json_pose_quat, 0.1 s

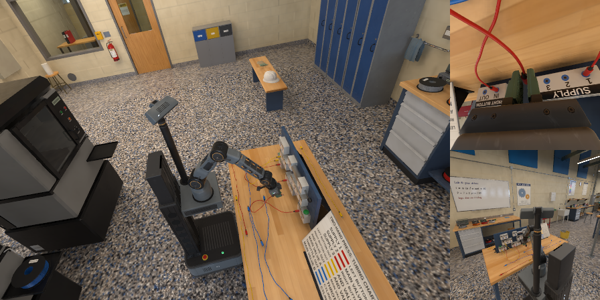R 557 -184 87, 39 -9 -92, 23 97 0, 12. Base. Camera 216 -1064 1327, 4 76 -65, 97 -19 -15
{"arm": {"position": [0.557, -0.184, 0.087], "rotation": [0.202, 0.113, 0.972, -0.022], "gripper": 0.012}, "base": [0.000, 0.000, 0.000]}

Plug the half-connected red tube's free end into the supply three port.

{"arm": {"position": [0.587, -0.162, 0.075], "rotation": [0.205, 0.060, 0.977, -0.010], "gripper": 0.000}}
